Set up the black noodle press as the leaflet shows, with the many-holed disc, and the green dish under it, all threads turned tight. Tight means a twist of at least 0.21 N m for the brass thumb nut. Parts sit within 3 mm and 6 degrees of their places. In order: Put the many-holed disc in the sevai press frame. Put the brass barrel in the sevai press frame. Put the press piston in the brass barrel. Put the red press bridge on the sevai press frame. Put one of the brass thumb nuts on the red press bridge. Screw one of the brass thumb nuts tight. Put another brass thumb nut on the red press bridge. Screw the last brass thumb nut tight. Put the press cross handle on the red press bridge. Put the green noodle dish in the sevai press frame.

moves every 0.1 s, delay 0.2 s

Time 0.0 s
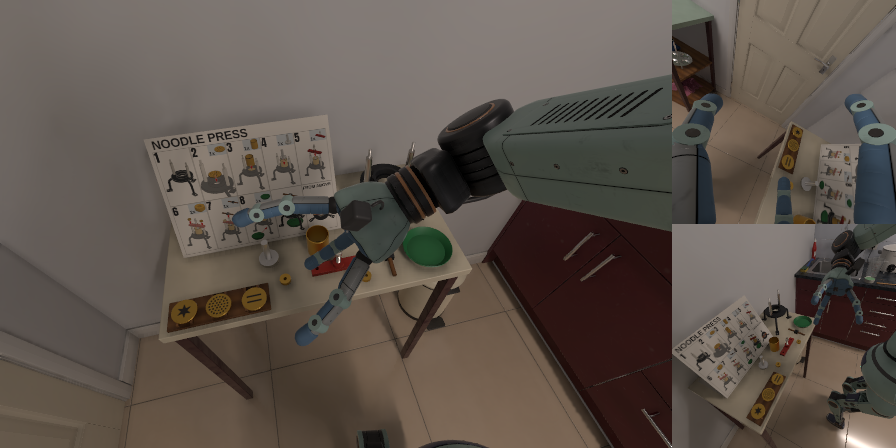C552 R484582297417549473470502595142t500418647i571541647m429541647e551506241

hold
B505502500
B517507500
B531512499
B541516499
B541516499
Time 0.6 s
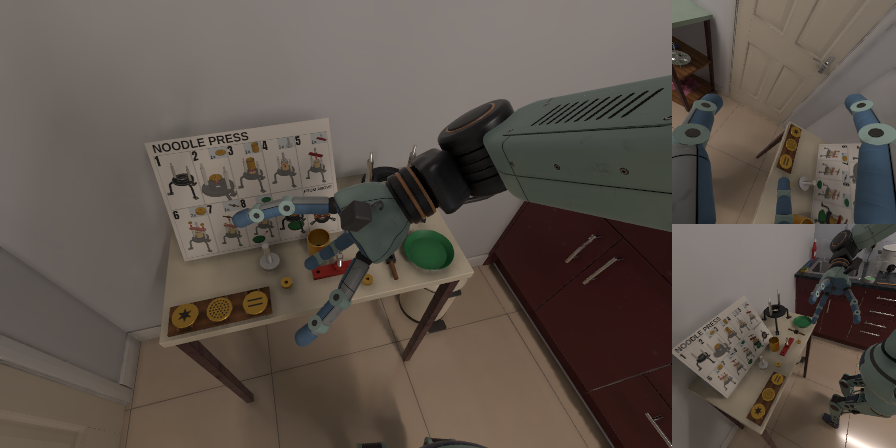C551 R484581297417549474470501596142t500418647i571541647m429541647e551507241

B531512500
B515506500
hold
hold
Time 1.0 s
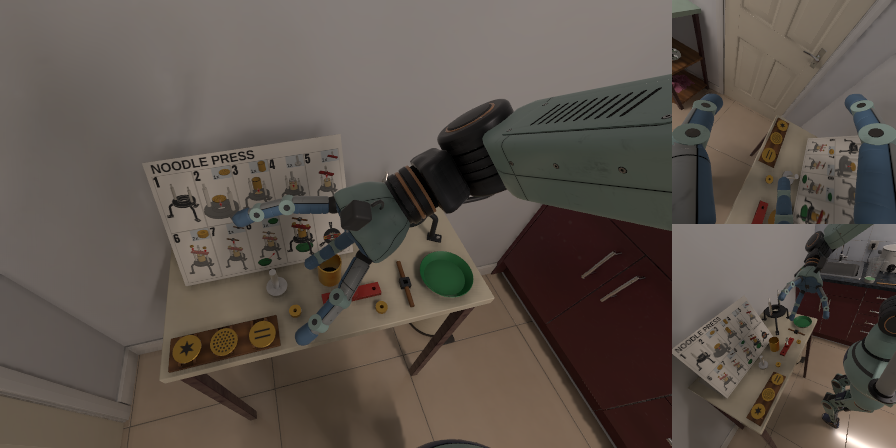C552 R485582297417549473470502595142t500418647i571541647m429541647e552506238

hold
hold
hold
hold
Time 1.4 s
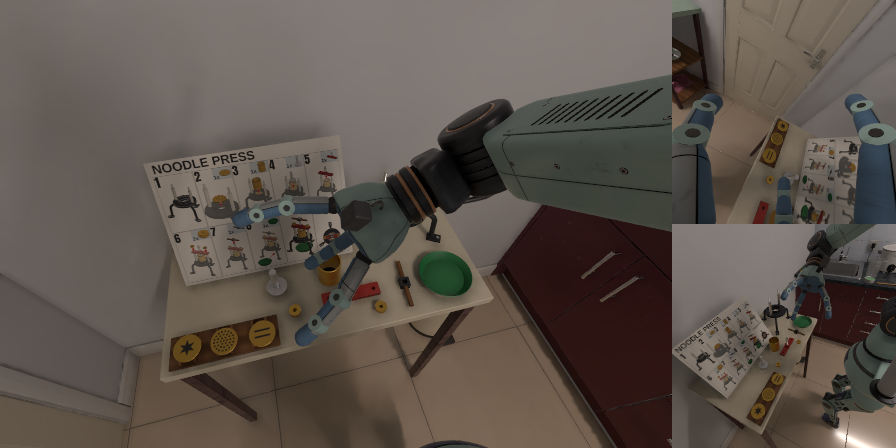C552 R484582297417549473470502595142t500418647i571541647m429541647e551506241

hold
R500501500
R500508500e500508500
R500517499499500500500e500518499
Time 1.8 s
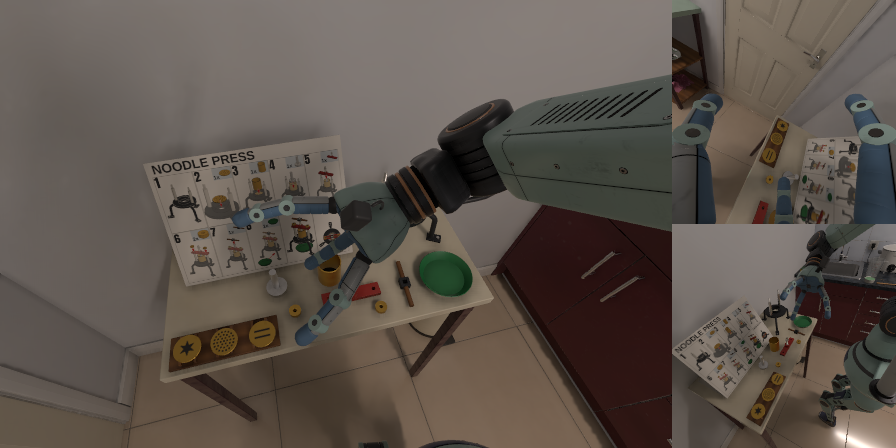C552 R484582297417549473470502595142t500418647i571541647m429541647e551506241

R500521497e501525498
R500518498e501524496
R500513502501500500500e501518497
Re501509498
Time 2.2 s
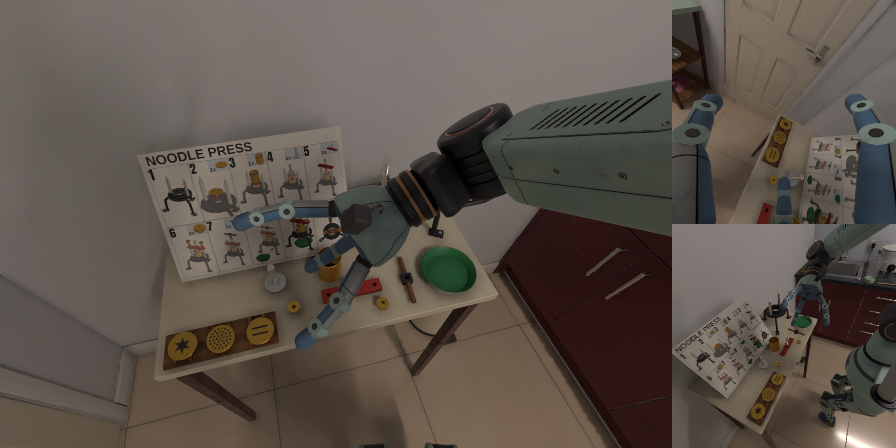C552 R484582296417549473470503595142t500418647i571541647m429541647e551505241

hold
hold
hold
hold
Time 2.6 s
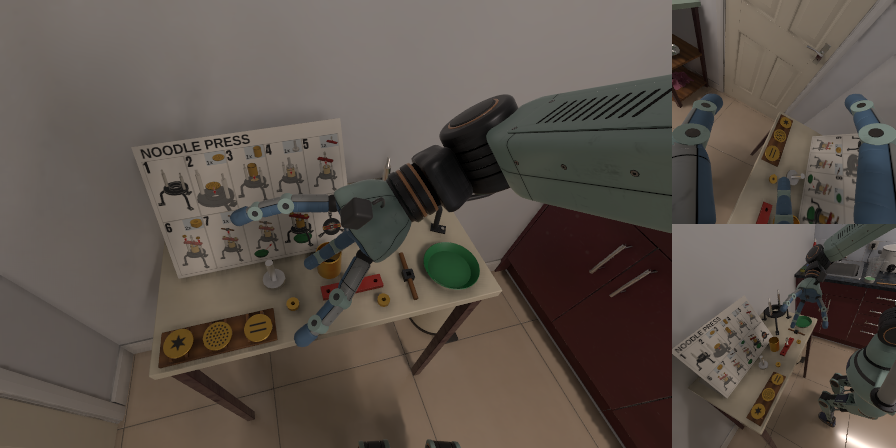C552 R484580296417549473470502595142t500418647i571541647m429541647e551507239

R498507500501497497500t500504500i496498500m504498500
R495515499501494493500t500512500i490494500m510494500
R491526500502489488500t500512500i490494500m510494500
R487537501504484483500t500509499i491495499m509495499
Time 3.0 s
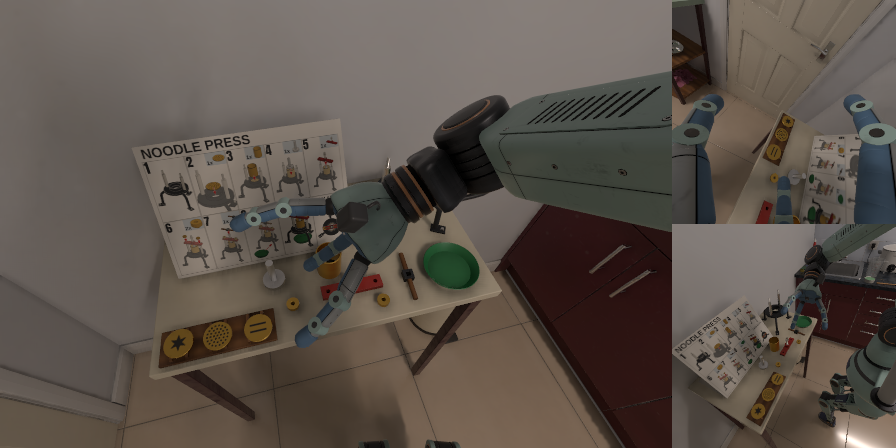C552 R484583296420552471467502595141t500421647i568539647m432539647e551507241

R482544502507481479500t500506500i491495500m509495500
R480546504509480479500t500505500i490495500m510495500
R477546506512479480500t500506500i490494500m510494500
R472545508515478481500t500507500i490494500m510494500
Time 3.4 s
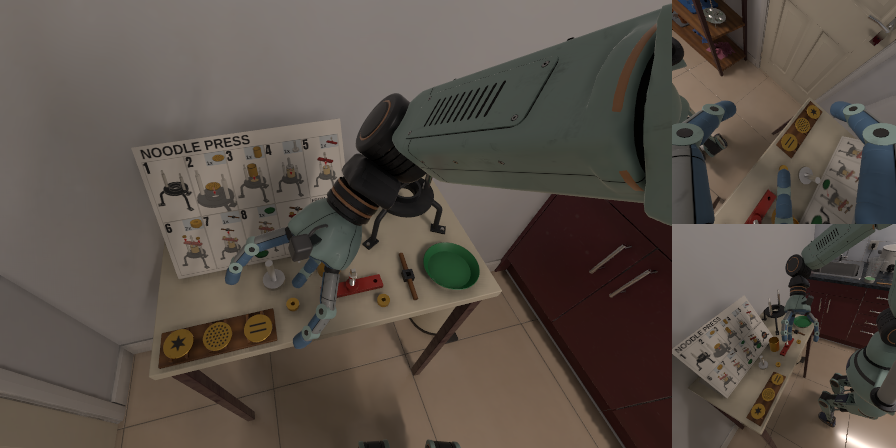C552 R478600296446573459446507584113t500434647i555532647m445532647e546509253

R466542508518478484500t500508500i490494500m510494500
R462539508519478487500t500508500i490494500m510494500
R458535507519479490500t500508500i496498500m504498500
R454533505520479493500t500508500i496498500m504498500
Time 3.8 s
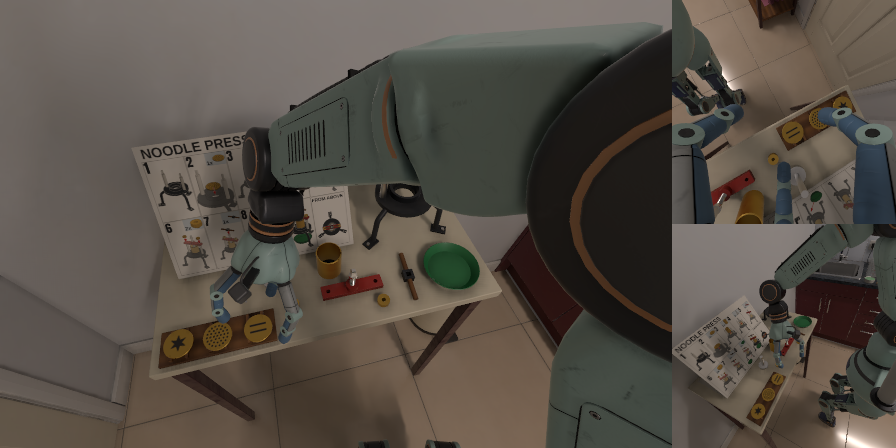C552 R466620300481592466423508564088t500443647i543525647m457525647e531516267

R453530502519480495500t500508500
R456527499516483497500t500502499i496497499m504497499
R466525498512488499500t500512498i482489495m518489495
R478524498508492500500t500504499i495497499m505497499
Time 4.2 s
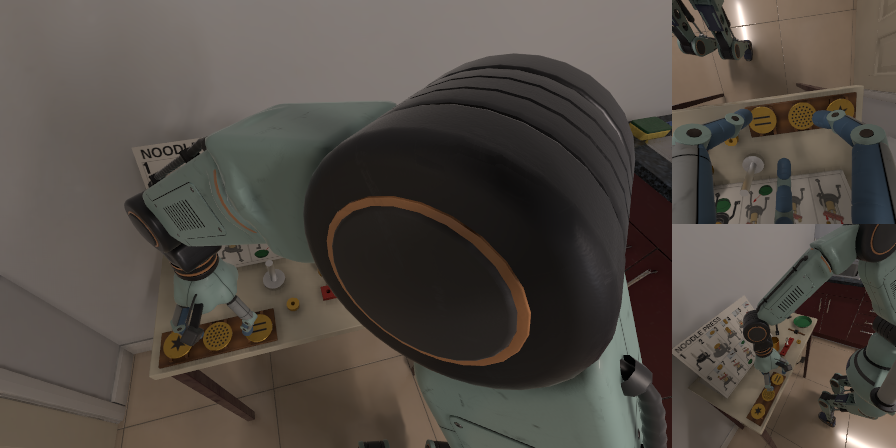C552 R446634303499600490408503538074t500453647i538522647m462522647e511525270

R490519499504496501500t500516497i486492496m515492496
R498512500t500498501i509506502m491506502
R501505500
R501501500
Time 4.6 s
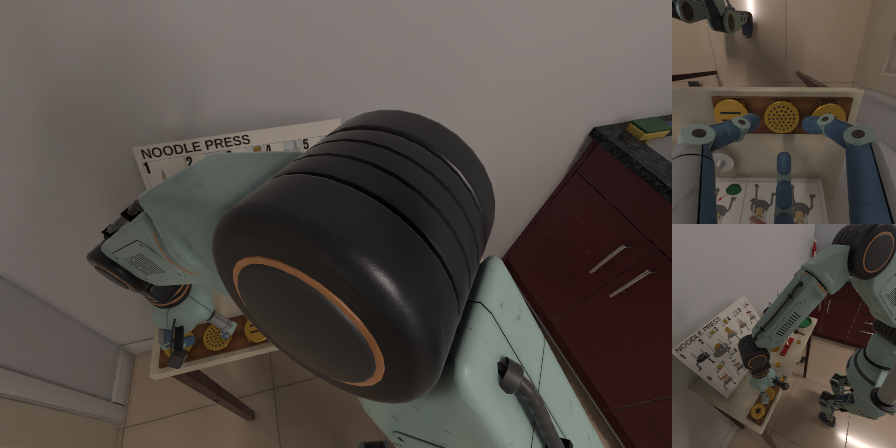C552 R438644302500600500404500528047t500464644i526515644m475515644e501531270

hold
hold
hold
R501503501
R501507501
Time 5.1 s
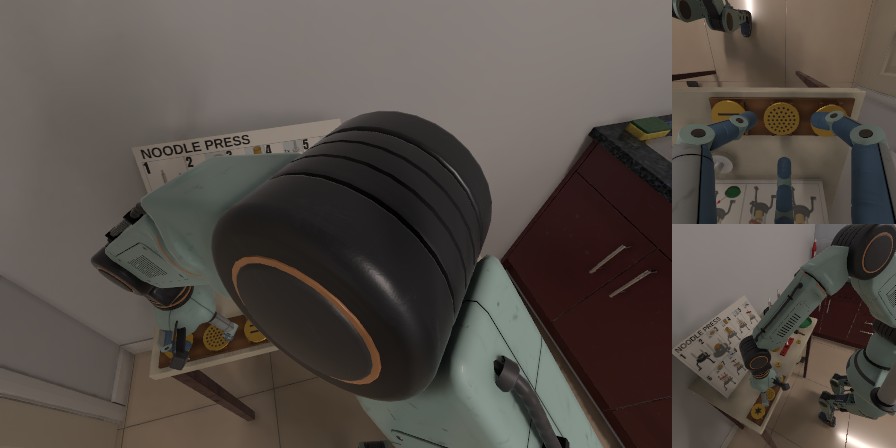C552 R438645302500600500404500528069t500457646i537522646m463522646e501532270

R501512502
R502516503
R502519503
R501518502
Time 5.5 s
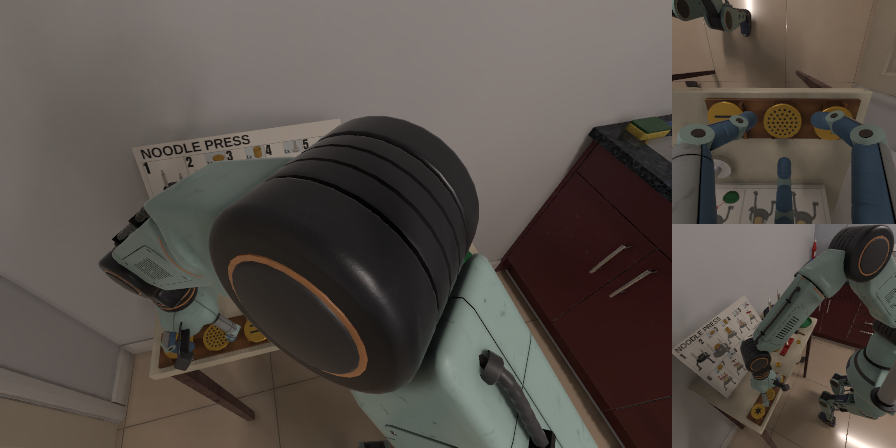C552 R438648303500600500404500528069t500457646i537522646m463522646e500533271

R500516501
R500513500
R500508500
R500504500
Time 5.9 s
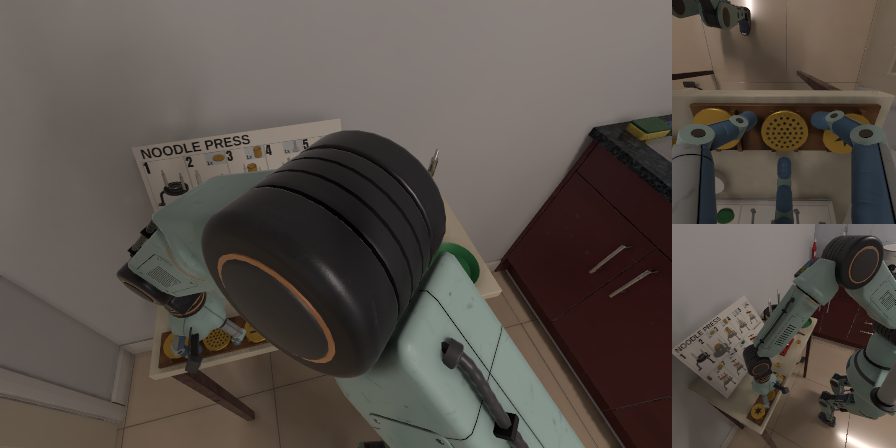C552 R439656304500600500404500529069t500457646i537522646m463522646e497537273

R500502500
hold
R500502500i501500501
hold
hold
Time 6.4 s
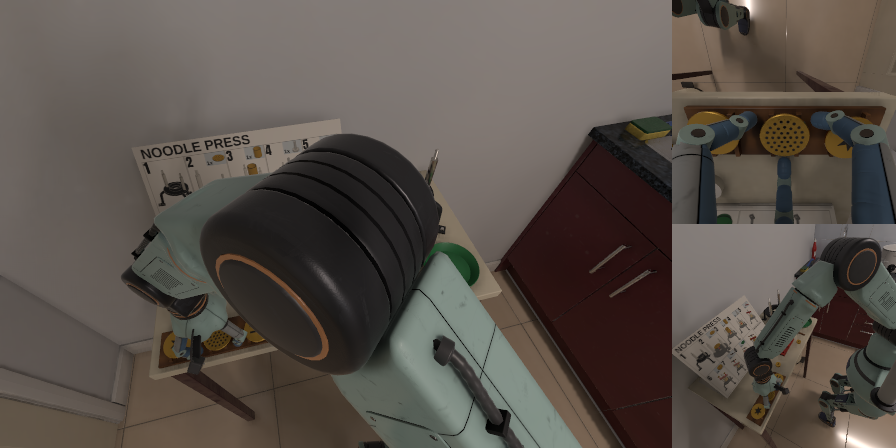C552 R439657304499600500404499529069t500457646i537521646m463522646e496538274

R500501500
R500500500t500505500i497498501m504497500
hold
Rt500505500i496497500
Rt500505500i496497500m504498500
Rt500505500i496497500m504498500
Rt500505500i496498500m504498500
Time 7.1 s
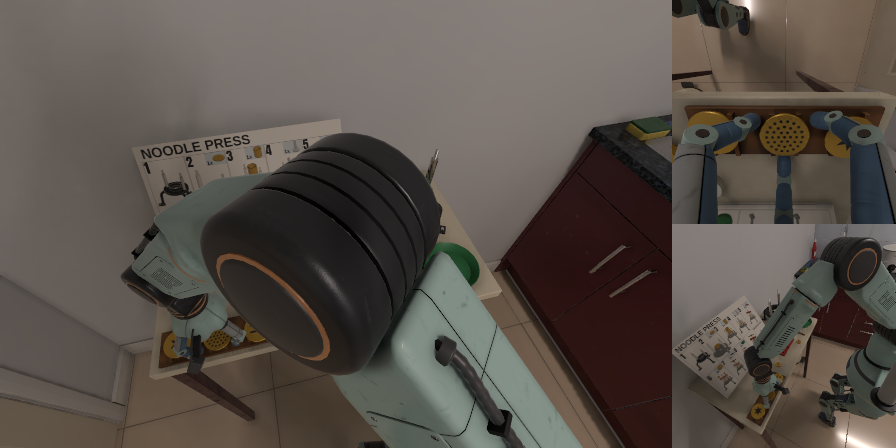C552 R439657304500600500404500529063t500462646i536521647m467519646e497537274

Rt500505500i500501500m504498500
Rt500502500i501501500m504498500
Rt500503499i494496499m505497499
Rt500507498i487493497m510493497
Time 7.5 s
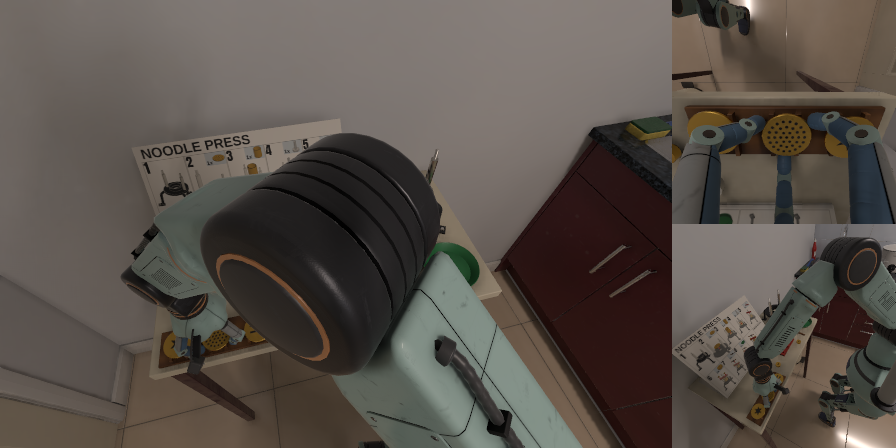C552 R439657304500600500404500529055t500468647i534519647m470518647e497537274

R500500500t500512496i482490494m514491494
R500497500i483491495
R501494501i485491495
R506488505
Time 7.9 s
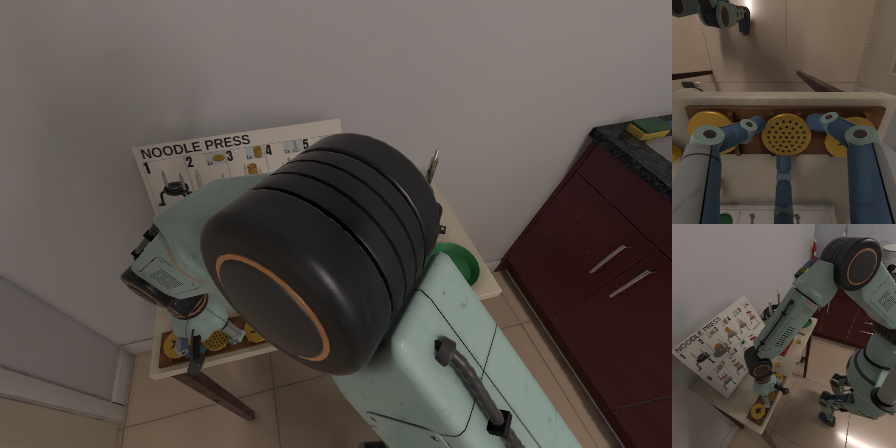C552 R439657304500600500404500529051t500468646i532518646m471516646e497537274

R513482509m514494495
R521476516
R529474523
R534474526
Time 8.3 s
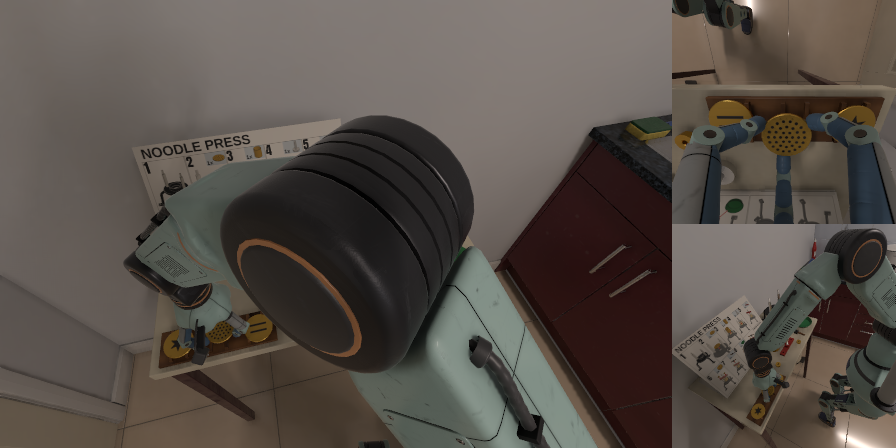C552 R443651307500600500404500528051t500468646i532518646m472516646e500534274

R535475527
R536476527
R536475528
R536476528
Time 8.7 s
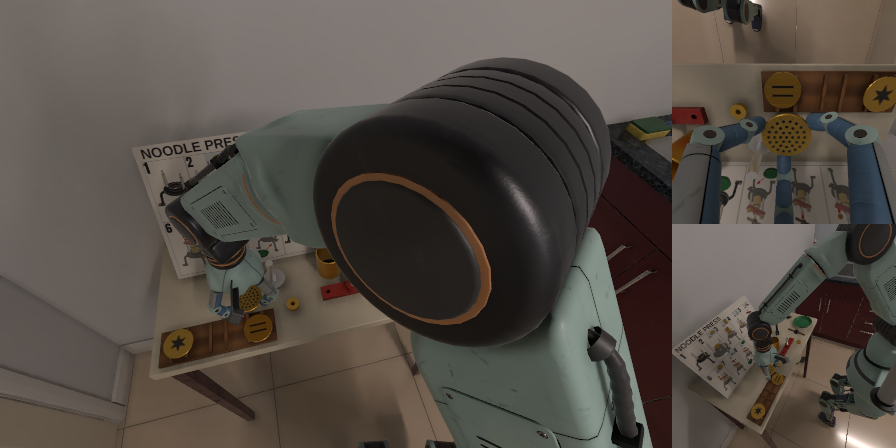C552 R458639318499600500404499528051t500468646i532518646m472516646e512527274

R536476529500499499500
R536477528
R537477528
R537477528
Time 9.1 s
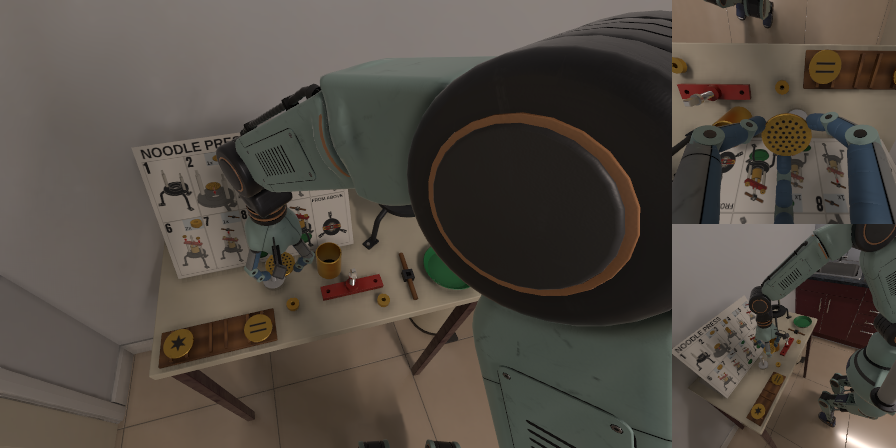C552 R474629331500600500404500528051t500468646i532518646m472516646e522523275

R536477528
R536477529
R537478529
R537479528
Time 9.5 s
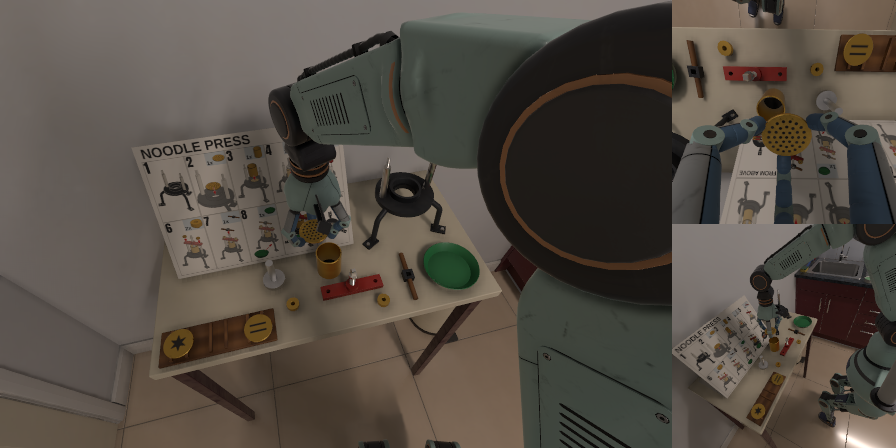C552 R490618343500600500404500527051t500468646i532518646m472516646e530521275

R537479528
R537479529
R537479530
R538480530500499500500
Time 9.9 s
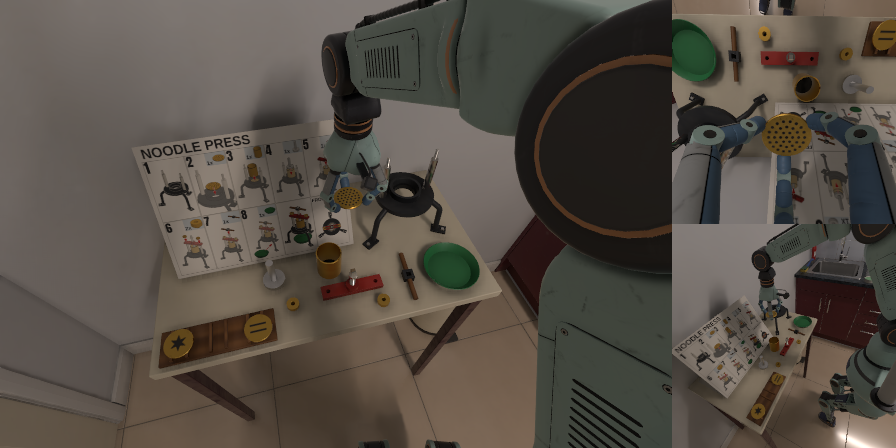C552 R507609356500600500404500527051t500468646i532518646m472516646e536521278

R538482529
R538484529
R538487529
R534493527
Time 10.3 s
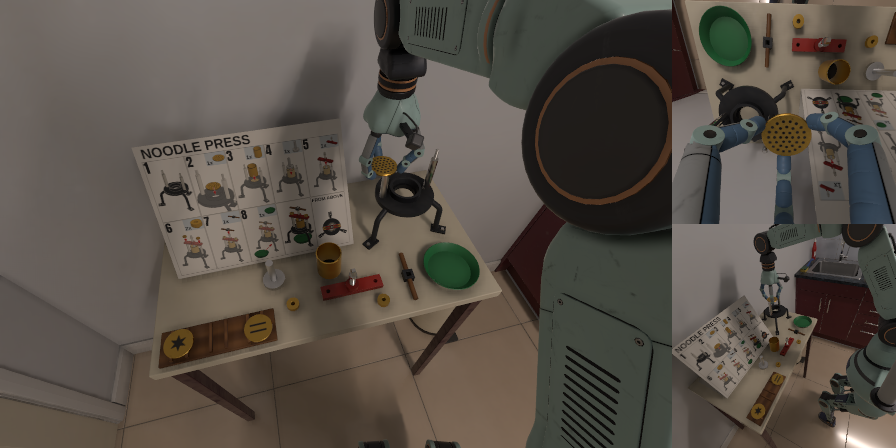C552 R524600369499600500404499526051t500468646i532518646m472516646e541524284

R528499522
R519502515
R511502508
R504501503
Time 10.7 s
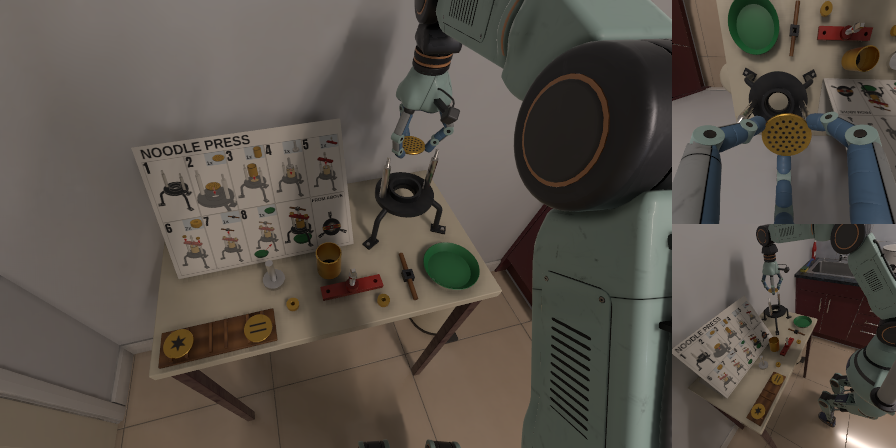C552 R538598379500600500404500526051t500468646i532518646m472516646e545531292

hold
hold
R500500500
hold
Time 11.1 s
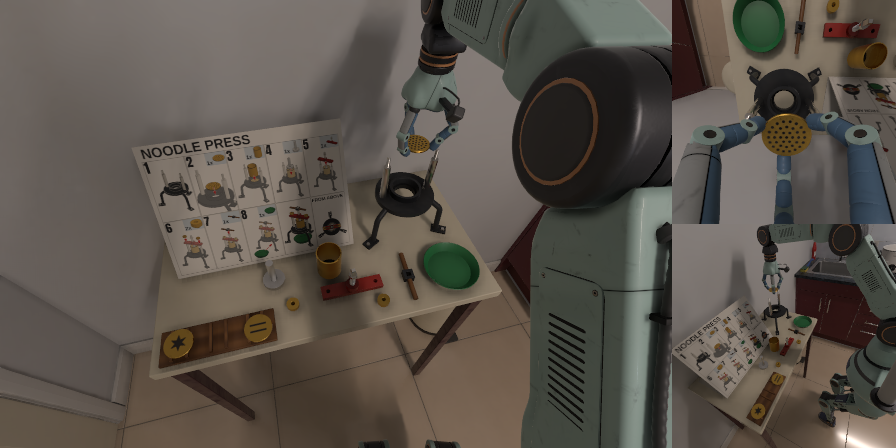C552 R540598381500600500404500526051t500468646i532518646m472516646e546532294

hold
R500503500
R500507501500501500500
R501514502i484492495m515494495
R501521503500501500500
R501528502
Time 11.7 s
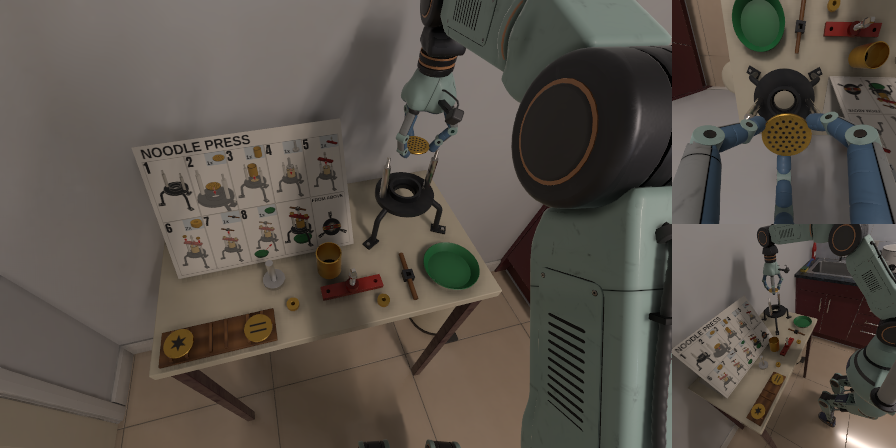C552 R540600381500600500404500527051t500468646i532518646m472516646e546533294

R500532501500501500500
R500533501
R500533501
R500529500
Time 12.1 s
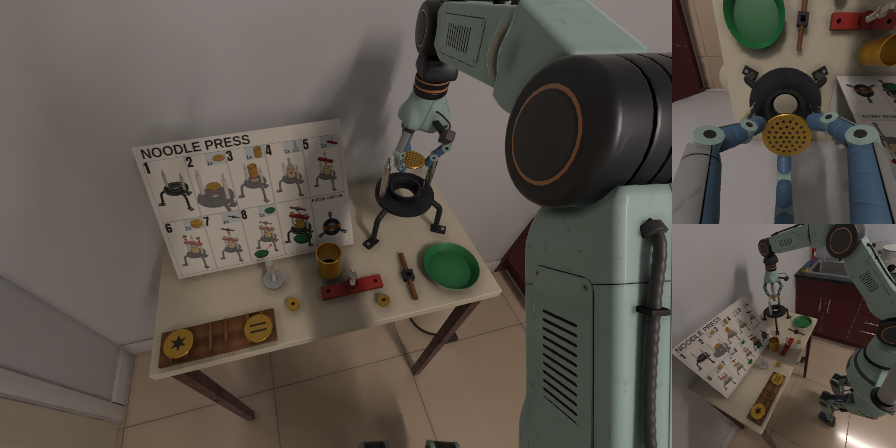C552 R540611382500600500404500528051t500469646i532518646m472516646e546535297

R500523499
R500516500
R500511500
R500506500
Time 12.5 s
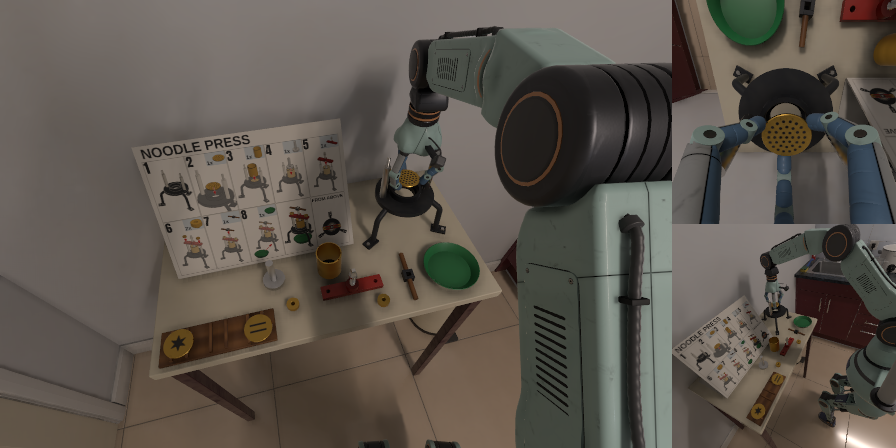C552 R540624382500600500404500529051t500469646i532518646m472516646e546537299

R500503500
hold
hold
Rt500506498i492496498m507497498
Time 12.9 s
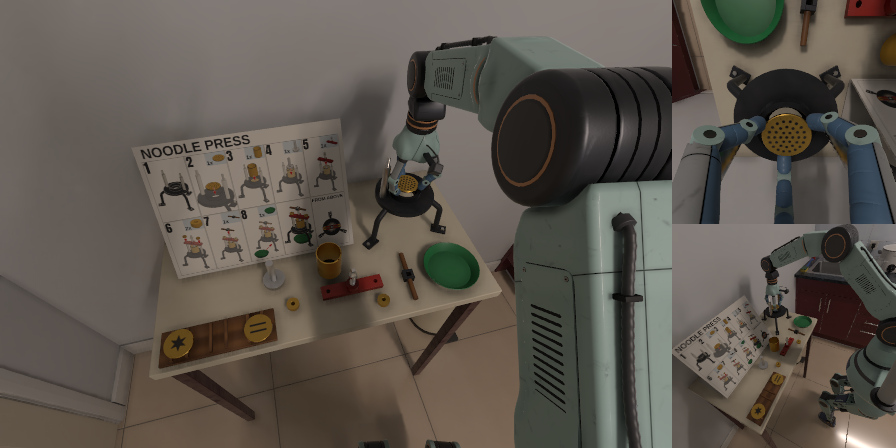C552 R540628382500600500404500529051t500469646i532518646m472516646e546538300

Rt500499500i500499500m501500500
Rt500498500i502501500m498501500
R500501500t500496500i503502500m497502500
Rt500493500i504503500m495503500
Ri505504500m494504500
Ri505504501m493504501
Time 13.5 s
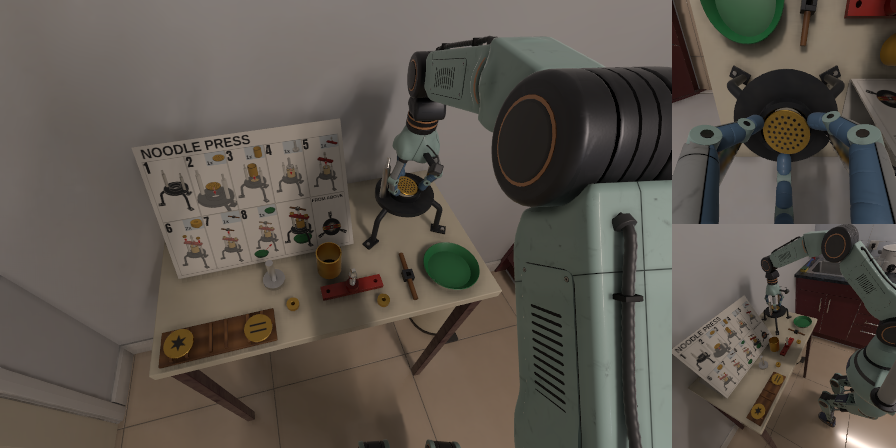C552 R540628382500600500404500529056t500465646i534519646m470517646e546538300

Ri501501501m497501501
Ri497498500
Rm501499500
hold
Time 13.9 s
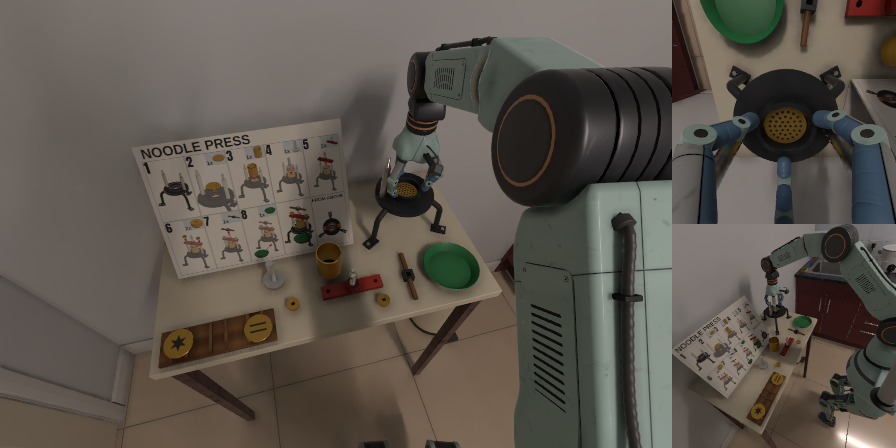C552 R540628382500600500404500529068t500460646i538522647m464521647e546538300

hold
R500495500
R500489500
R500478500
R500468500
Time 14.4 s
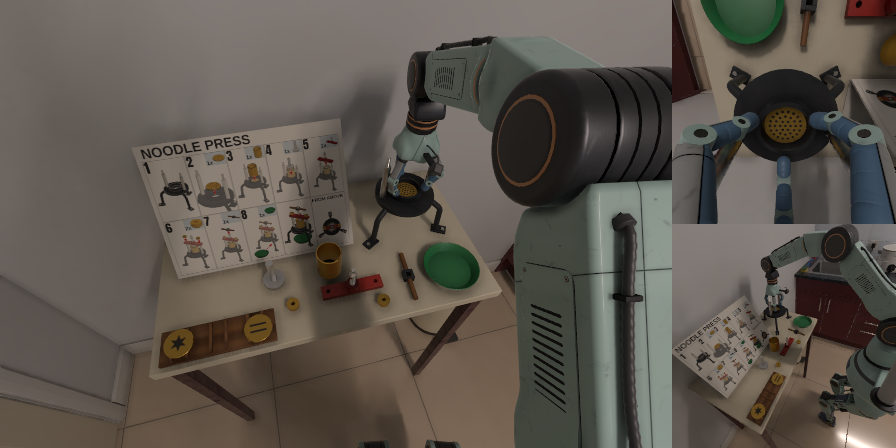C552 R540627382500600500404500529065t500460646i535520646m465520647e546538300

R499462499
R496460497502500500500t500495500i504502500m496502500
R489461490506500501500
R481467482511500502500m497502500
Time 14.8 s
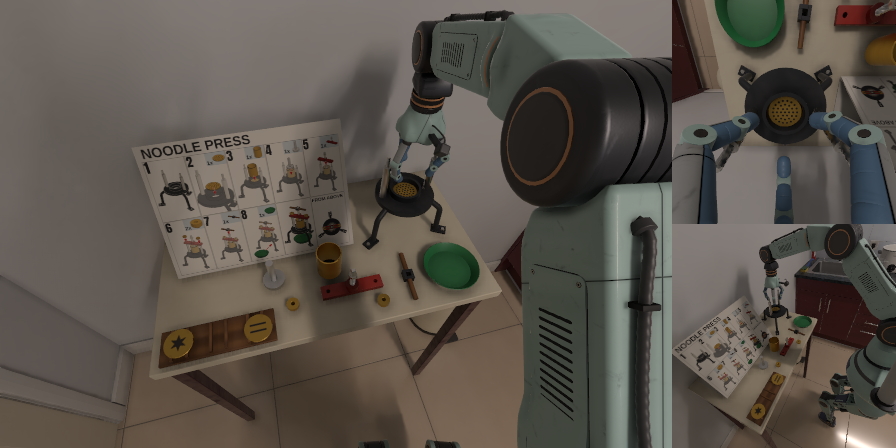C552 R540614382500600500404500529065t500460646i535520646m465520647e546535297

R473479476518500503500
R467490471523500504500
R465501467521499506500
R463511466516499507500
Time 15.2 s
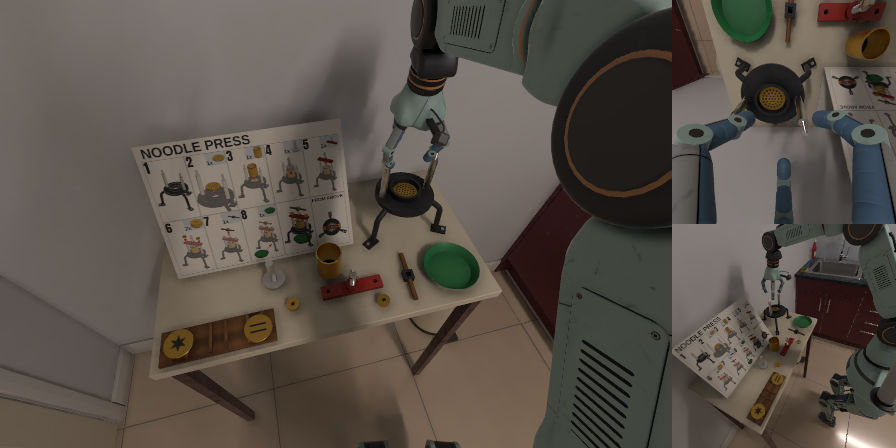C552 R532601375497598518404492528073t500455646i539522646m461522646e545521280

R463520468509499506500
R462526470502499504500
R465529472493499501500
R468531476486500499500
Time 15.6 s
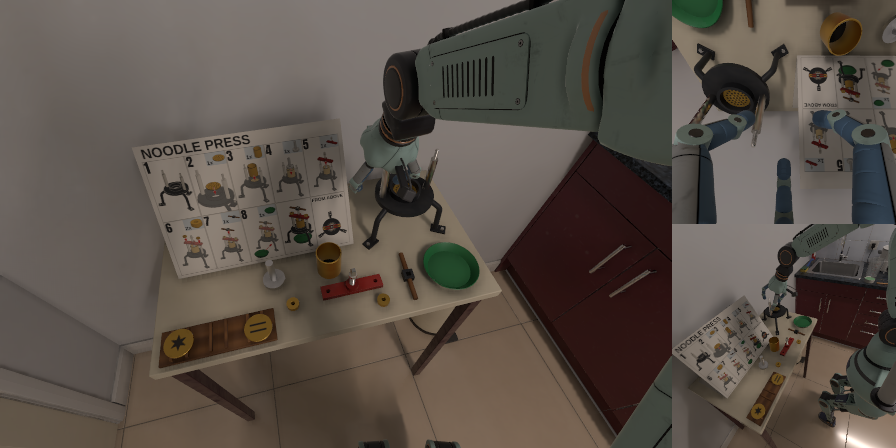C552 R515604362489590542405478524074t500455646i539522646m461522646e545512261

R472534480480500495500
R476537483477499493500
R481536487480500493500
R486533490485500494500
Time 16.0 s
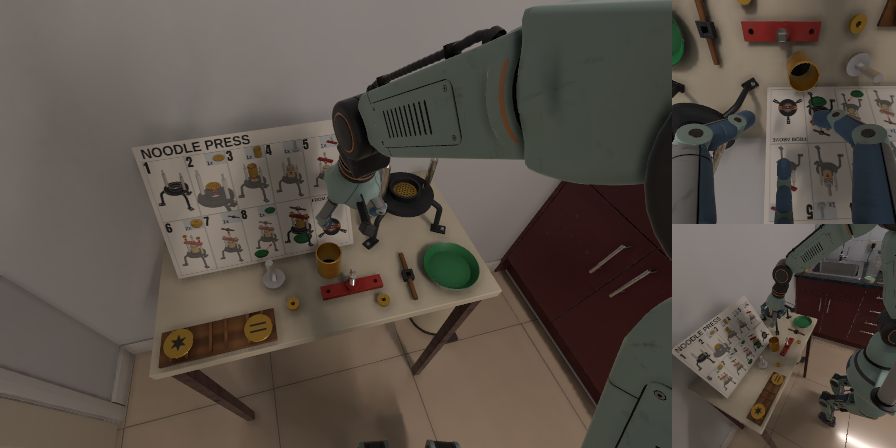C552 R501618351491597525405485527074t500455646i539522646m461522646e539515268

R491523494491500497500
R496514497496500499500
R499506499
hold
